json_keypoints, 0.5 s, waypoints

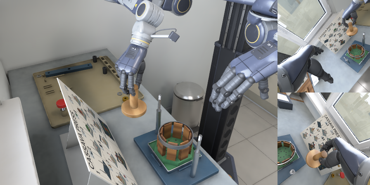R 513 58 264, 0 -1 -100, 94 34 -1, 20, tips 15 29 124, 25 64 125, 6 64 125, -10 43 56, -22 42 51. L 446 373 391, 0 0 -100, -88 48 0, 96, tips 15 12 123, 21 -106 124, 4 -106 125, -13 -107 122, -28 -104 102. Base. Camera 887 595 725, -48 -65 -59, -80 59 -1
{"right": {"points": [513.1, 58.6, 384.4, 494.1, 50.9, 264.5, 531.3, 64.6, 264.3], "thumb": [15.2, 29.4, 124.1], "index": [24.6, 63.8, 125.4], "middle": [5.6, 64.2, 124.8], "ring": [-10.1, 43.2, 55.6], "little": [-22.0, 42.4, 51.0]}, "left": {"points": [446.6, 373.3, 511.3, 395.4, 401.3, 391.5, 497.1, 345.7, 391.1], "thumb": [15.0, 12.0, 123.1], "index": [21.1, -105.7, 124.2], "middle": [4.0, -106.2, 125.3], "ring": [-12.5, -106.9, 121.5], "little": [-28.1, -104.4, 102.2]}, "base": [0.0, 0.0, 0.000]}

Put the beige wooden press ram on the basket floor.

{"right": {"points": [435.2, 187.1, 352.3, 423.6, 182.2, 232.3, 446.8, 191.1, 232.3], "thumb": [17.3, 51.2, 116.8], "index": [22.3, 52.1, 121.6], "middle": [5.5, 54.4, 120.8], "ring": [-10.2, 43.5, 55.4], "little": [-21.5, 41.9, 51.3]}, "left": {"points": [446.4, 373.4, 511.6, 395.2, 401.4, 391.8, 497.0, 345.7, 391.4]}, "base": [0.1, 0.1, 0.000]}
